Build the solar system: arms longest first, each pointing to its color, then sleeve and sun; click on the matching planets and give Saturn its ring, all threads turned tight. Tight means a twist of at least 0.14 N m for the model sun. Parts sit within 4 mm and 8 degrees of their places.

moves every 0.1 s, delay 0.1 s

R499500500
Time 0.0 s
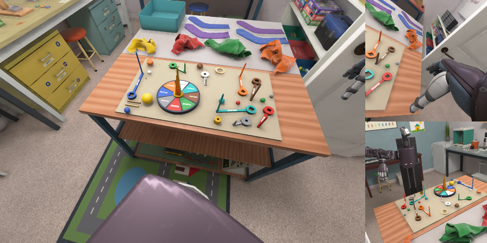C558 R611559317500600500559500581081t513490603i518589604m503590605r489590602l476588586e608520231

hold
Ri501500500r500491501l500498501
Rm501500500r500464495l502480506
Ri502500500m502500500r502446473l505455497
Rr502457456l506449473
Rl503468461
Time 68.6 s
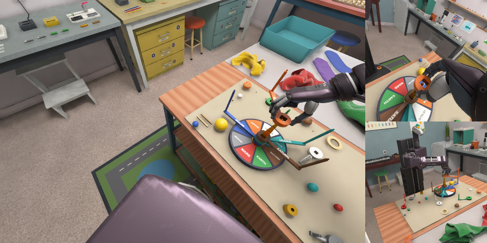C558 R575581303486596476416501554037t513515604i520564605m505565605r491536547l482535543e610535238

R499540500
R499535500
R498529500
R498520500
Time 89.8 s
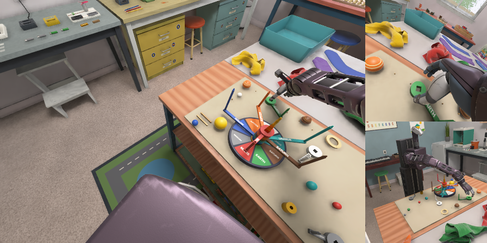C558 R606609355483596521578500563056t513505604i520574606m505574605r491534556l482533550e588539270

hold
hold
R499507499499499499500e503507498
R499515499e504516498
R500520499e503519499
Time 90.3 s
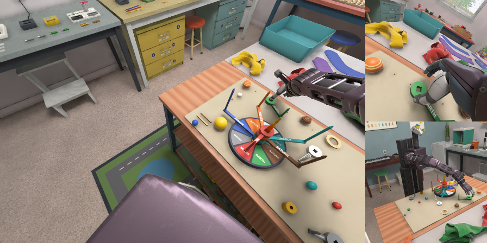C558 R606611355484597520577500564056t513505604i520574606m505574605r491534556l482533550e589543269

R499520499t500505500i500496500m500495500
R499517499e501515499
R498513500t500505500i500496500m500495500e501514500
R499507500t500505500i500495500m500495500
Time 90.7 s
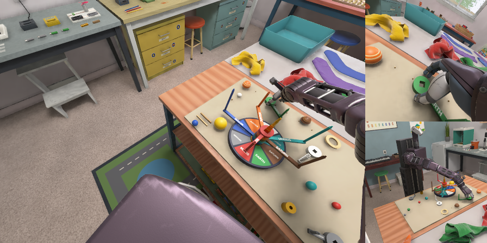C558 R606618354484597519577500564049t513509604i520570606m505570605r491534556l482533550e589550269

Rt500504500m500495500
Rt500504500i500495500m500495500
Rt500504500i500495500
Rt500499500i500500499m500495500
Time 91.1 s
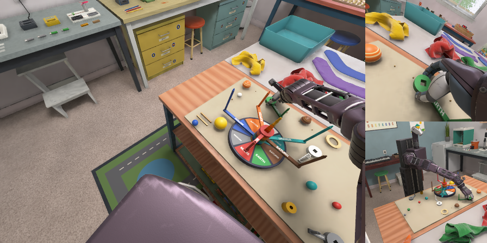C558 R606618355484597520577499564042t513512605i520566606m506567605r491534556l482533550e589550269

Rm500495500
Ri500501500m499495500
Rm499494500
hold
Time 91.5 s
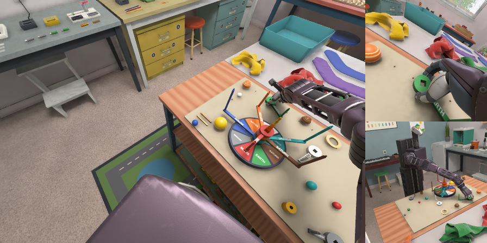C558 R607618355485597520577499564043t513511605i520567605m506566606r491534556l482533550e589550269

hold
Rt500509499i499496499m500495498
Rt502527494i499486498m499487496r500500498l500500498
Rt504542484i498479495m499479492
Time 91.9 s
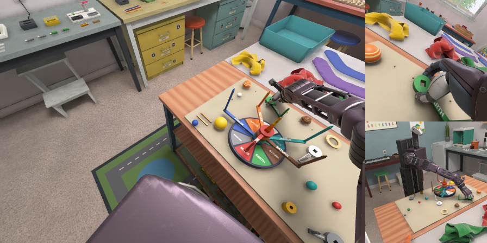C558 R606618355485597520577499564039t513513604i520565605m505564605r491534555l482533550e589550269

Rt505545480i498477493m499476490r500500497l501500498
Rt505545479i497474492m499474489l501501498
Rr500500498
R498502499m500475490r500500498l500500498
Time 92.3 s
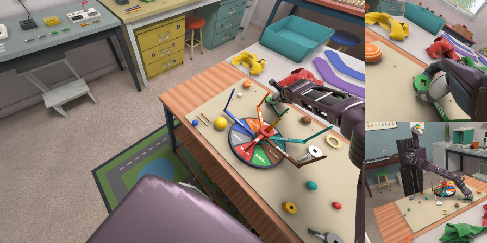C558 R606618355484597520577499564036t513515604i520565605m503563605r491534552l482534547e589550269

R498497498r500500498l500500498
R497487498e507491493
R494473492500502500500t505542481i498476493m499477491r500500498l500500498
R488462481500504500500t503536487i498481496m498480494r500501498
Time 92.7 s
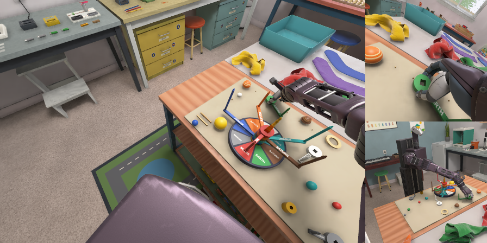C558 R605613353484597520578500563037t513515605i521564605m506563605r492533550l482534545e591546267

R482457471500505500500i497481495m498480493r500501498l500501498
R479458465500506500500t504540483i496478494m498478492r500501498
R477461462499506500500t505544480i497476493m499476490
R476462461499507500500t506545478i497474492m500475489r500501499e509461473
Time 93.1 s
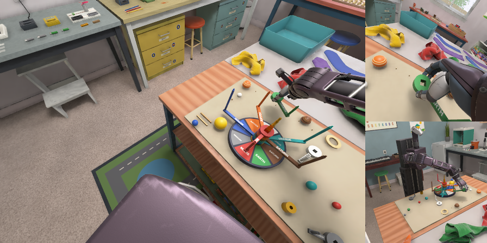C558 R598597341486597522582499557036t512515604i520564605m503563605r492535548l482535543e598530256

R477463462499507500500e505462474
R477463461499507500500m501476490r500501499e502464474
R476464460499507500500e501467474
R475466459499507500500e498467474
